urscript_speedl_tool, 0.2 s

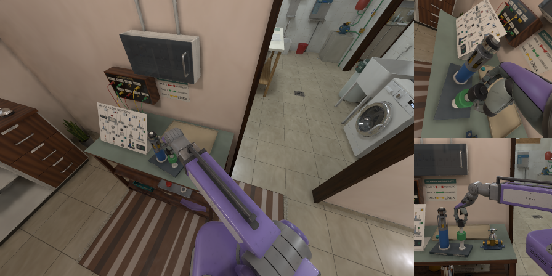R -216 661 487, 1 100 -1, -56 1 83, 34, tips 14 21 122, 24 71 123, 6 69 122, -8 29 70, -16 30 60. Base. Head 4 49. Camera 864, 0 76 66, 100 0 0

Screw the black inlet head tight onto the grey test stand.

speedl(in_tool([-0.004, -0.004, 0.004, 0.01, 0.02, 1.81]), a=5)
rq_move(204)
set_thumb([0.005, 0.000, 0.004])
set_index([0.000, 0.000, 0.000])
set_middle([0.000, 0.000, 0.000])
set_ring([0.001, -0.003, -0.011])
set_little([0.000, 0.004, -0.005])
set_base([0.000, 0.000, 0.00])
set_head([0.00, 0.00])
